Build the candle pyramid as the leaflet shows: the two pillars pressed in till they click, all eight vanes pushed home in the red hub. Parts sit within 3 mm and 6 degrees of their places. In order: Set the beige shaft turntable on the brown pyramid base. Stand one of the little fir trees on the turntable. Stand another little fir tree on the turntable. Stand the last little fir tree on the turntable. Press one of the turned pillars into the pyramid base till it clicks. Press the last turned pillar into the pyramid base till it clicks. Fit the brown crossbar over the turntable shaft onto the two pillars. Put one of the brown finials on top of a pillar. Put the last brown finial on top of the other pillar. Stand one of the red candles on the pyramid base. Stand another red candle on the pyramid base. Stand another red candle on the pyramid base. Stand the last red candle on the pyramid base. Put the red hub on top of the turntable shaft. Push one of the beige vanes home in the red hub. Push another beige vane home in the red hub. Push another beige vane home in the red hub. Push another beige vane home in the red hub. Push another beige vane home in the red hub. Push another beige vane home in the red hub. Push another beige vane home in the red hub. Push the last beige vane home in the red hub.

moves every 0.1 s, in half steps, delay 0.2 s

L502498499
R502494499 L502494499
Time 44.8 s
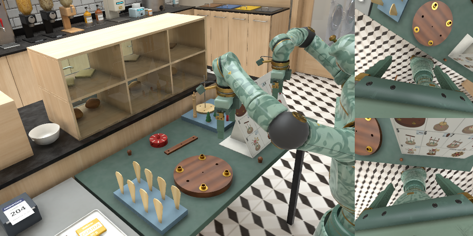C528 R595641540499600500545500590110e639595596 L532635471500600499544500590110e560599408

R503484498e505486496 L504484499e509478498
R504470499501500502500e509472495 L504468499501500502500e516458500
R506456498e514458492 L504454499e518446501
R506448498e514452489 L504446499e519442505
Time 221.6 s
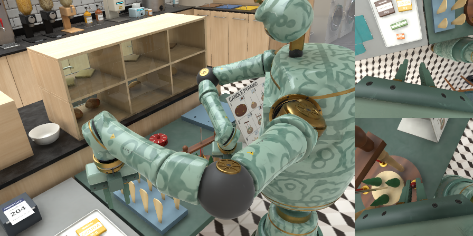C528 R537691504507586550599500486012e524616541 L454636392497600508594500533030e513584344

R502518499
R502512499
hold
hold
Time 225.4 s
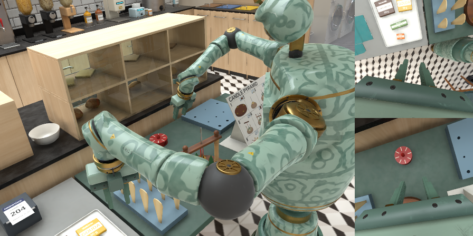C528 R489668564475593528573499569044e556587587 L454636392497600508594500533030e513585344

R422562550501462507500
R424570543502464509500
R437576533502472506500
R448576521504480505500
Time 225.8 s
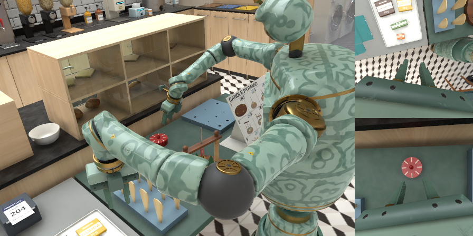C528 R473680576466592520552500585044e553596585 L454636392497600508594500533030e513585344

R469564509502490503500
R486548501
R496524498
hold
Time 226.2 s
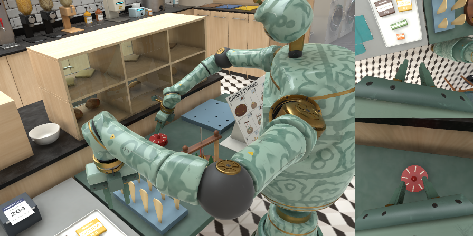C528 R464695581462591518541500591044e546608578 L454636392497600508594500533030e513585344

R500502500
hold
hold
R498506501500506500500
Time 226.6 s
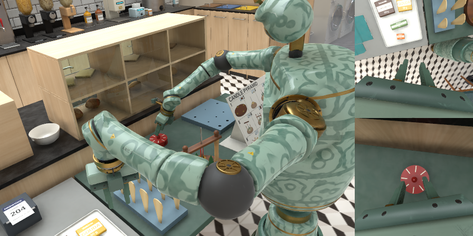C528 R463696580462591518541500591044e545609578 L454636392497600508594500533030e513585344

R496514501500512500500
R496524501
R496528501500504500500
R497526502
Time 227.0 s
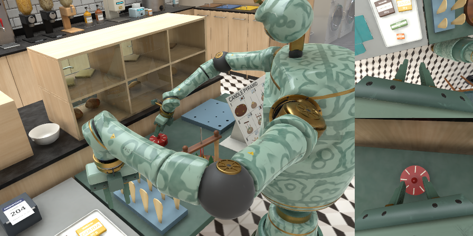C528 R463698581463591520546500589044e544610576 L454636392497600508594500533030e513585344

R497518502
R498510501
hold
hold
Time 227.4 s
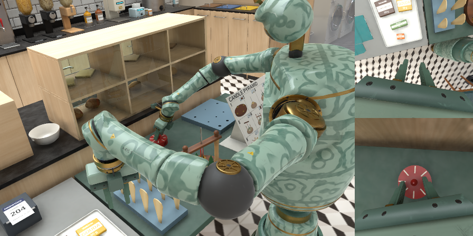C528 R462703581463591520547500588044e543614573 L454636392497600508594500533030e513585344

hold
R502500499501500502460
R502500499501500502460
R500500500500500500470
hold
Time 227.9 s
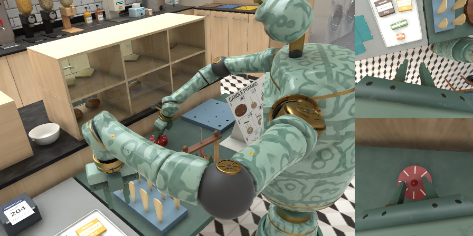C528 R462703581463590520546499589029e542615573 L454636392497600508594500533030e513585344

hold
hold
R502484499
R502468496
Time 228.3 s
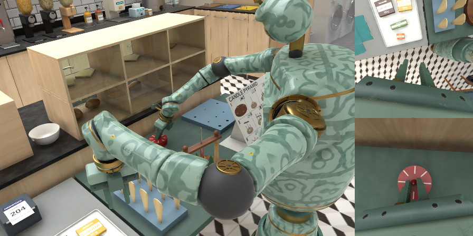C528 R462703581463590520546499589016e542615573 L454636392497600508594500533030e513585344

R504448489
R510438474
R518424452500504500500
R524418434499510498500
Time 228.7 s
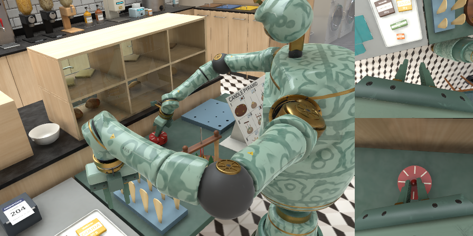C528 R462698580462590520546500589016e543611575 L454636392497600508594500533030e513585344

R528418423498522497500
R532422418496530495500
R535424416496536495500
R535426416498536497500
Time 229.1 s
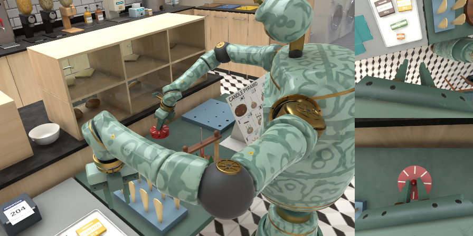C528 R467682568464591522553500585016e545599579 L454636392497600508594500533030e513585344

R535428416498536497500
R535430413498538497500
R537430412500538497500
R538430410502538499500
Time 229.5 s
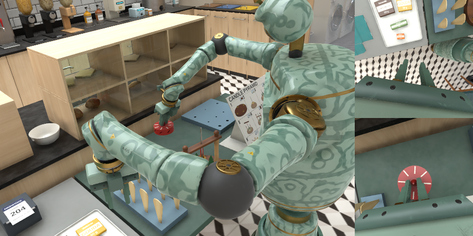C528 R474667550473592528573501569016e541589575 L454636392497600508594500533030e513585344

R540432409502536499500
R543434409502538499500
R543436409503538500500
R546438410503536500500
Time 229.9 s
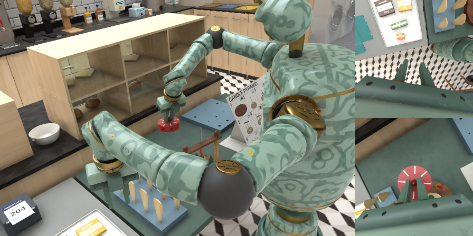C528 R481653532482592534588500547016e534579565 L454636392497600508594500533030e513585344

R548448416503534500500
R550458424503530500500
R546478445503522500500
R536496468503512500500
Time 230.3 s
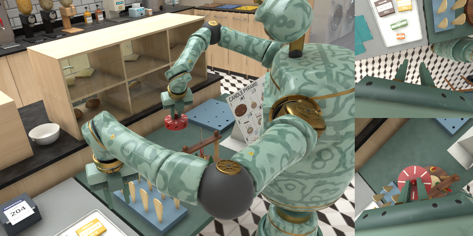C528 R491640512492591540598500520016e528570549 L454636392497600508594500533030e513585344

R520502487
R507500497
hold
hold
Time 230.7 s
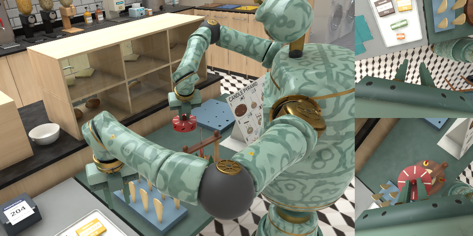C528 R497638506494590542599500512016e527569546 L454636392497600508594500533030e513585344

R520500502e500510510
R539502504e505506519
R555502508e509502524
R562502507
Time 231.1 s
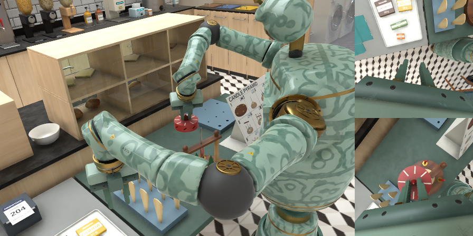C528 R499638507494591542599500512016e527570547 L454636392497600508594500533030e513585344

R553506506
R538508506
R521510504
R508512501
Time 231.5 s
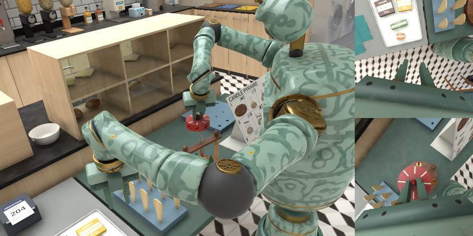C528 R510640508494591542599501513016e529571551 L454636392497600508594500533030e513584344

R502512499
R500512500
R500512500
R500512500
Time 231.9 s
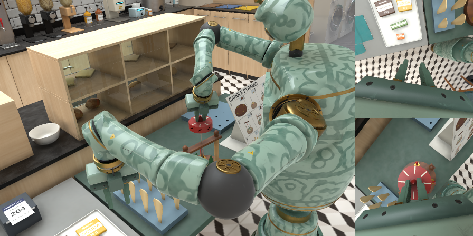C528 R512643508495591542599500512016e528573552 L454636392497600508594500533030e513584344

R502508499
hold
hold
hold
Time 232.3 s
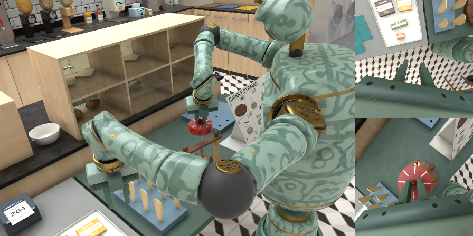C528 R512645508495591542599500512016e528574552 L454636392497600508594500533030e513584344

R501506502
R500514500
R500516500
R500514500
R503508500
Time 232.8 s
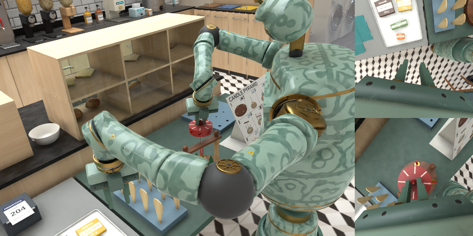C528 R512647508495591542599500512016e527575552 L454636392497600508594500533030e513584344

hold
hold
hold
R500504503500500500522
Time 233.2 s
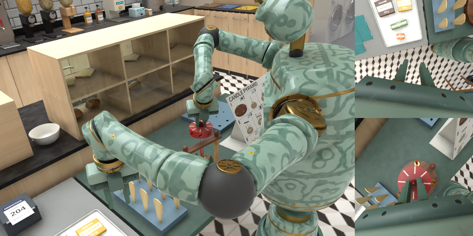C528 R512648508495590542599500512016e527576551 L454636392497600508594500533030e513584344

hold
R500502500
hold
hold
hold
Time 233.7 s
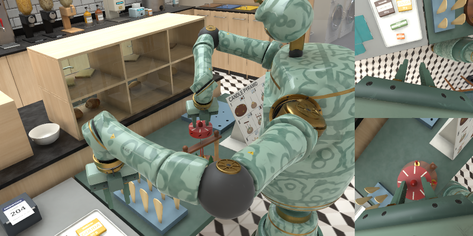C528 R512648508495590542599500512038e527576551 L454636392497600508594500533030e513584344

R502490499500500500506 L505508519501496502500
R502480496 L511518542502492503500
R502470493 L519528569504486502500
R504466492498500501500 L523536587505482503500
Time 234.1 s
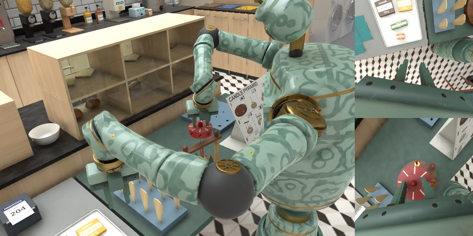C528 R512647508495590542599500512044e527575551 L454637395496600508594501535030e512585345

R502472493492500499500 L526542597507480505500
R502482496483500498500 L527544601508478507500
R502488499475500497500 L530546604508478507500
R501490504471502495500 L530546604508480504500e459498548
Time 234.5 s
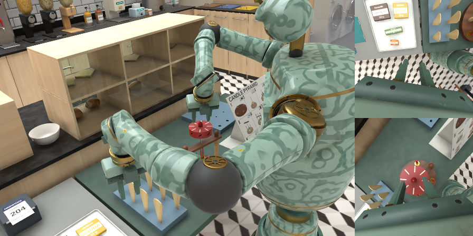C528 R512641506494591540599501513044e528572552 L458644410493599510589502545030e508585348

R499494508468502495500 L528546603508480504500
R500498510469500497500 L527546601509478505500
R502504509472500497500 L527548601509478505500
R499508506475500497500 L526550600511480504500
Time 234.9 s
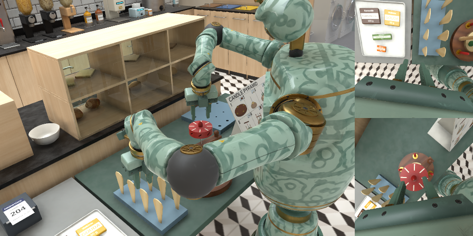C528 R512639507497598521599500512044e534576563 L464653431488598513581502558030e499585359

R500510503479500496500 L525552598508486504500
R500508500486494498500 L525554595505490503500
R502504499493462498500e505510506 L523558589
R502500499497426500500 L519558575
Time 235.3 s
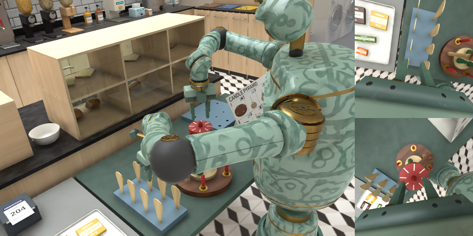C528 R512641508499600502599500512044e540584573 L470665454482597517572501569030e488591379

R502498499500408500500 L511550552
R502500499501404502500 L507538531
R502500499501404502500 L503522513
R502500499500404500500
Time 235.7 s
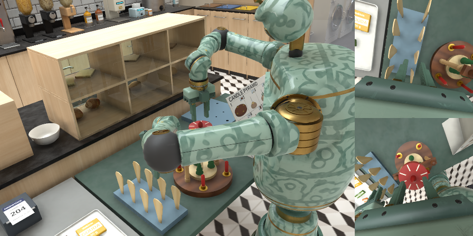C528 R512641508500600500580500560044e541582573 L473677468482597517571501570030e485598392

R500498500500404500500
R500498500502402499500
R500498500500404500500
R502500499500410500500
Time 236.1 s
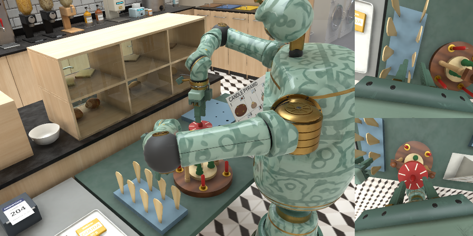C528 R512642508499600500531500595044e541579573 L473679469481597518571501570030e485598392

R502500499500442500500
hold
R500498500500496500500
hold
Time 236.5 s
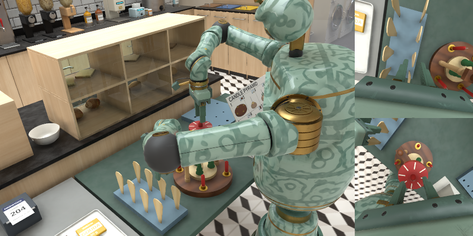C528 R512642508500600500472500596044e541576572 L473678469481597518571501570030e485598392

hold
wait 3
L500498497
hold
hold
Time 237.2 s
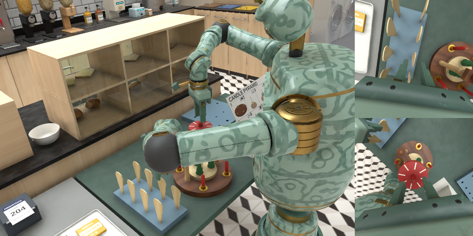C528 R512642508500600500471500596044e541576572 L473678469481597518571501570030e485598392

hold
R500504497 L500514503
R499510496 L498532504
R499518496 L498546504500500497500
R500522497 L495552504
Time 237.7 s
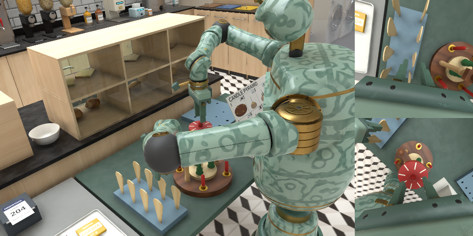C528 R512642508500600500471500596044e541576572 L473679469481597518571501570030e485599392

R502524499 L495556504500500500500
R501522502 L497556505
R501516502 L497548505
R500510500 L497538502e503522513
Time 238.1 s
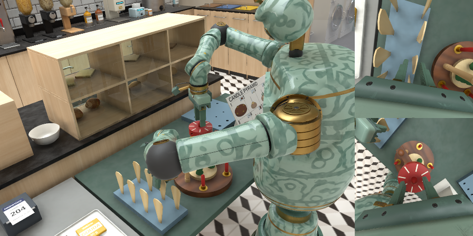C528 R512647507500600500471500596044e540579571 L472692470482597517571500570030e486608396

L498520501e501508507
hold
hold
hold
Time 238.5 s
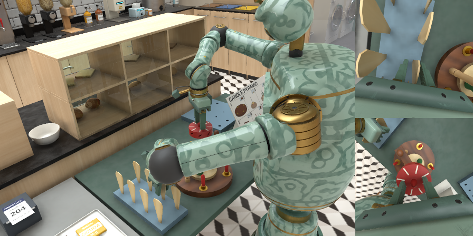C528 R512649507500600500471500596044e539580571 L471698471482597518571500570030e486611397

R502500499500500500460 L502500499500500500470
R502500499500500500460
R503500500500500500460
R501500502501500502483
hold
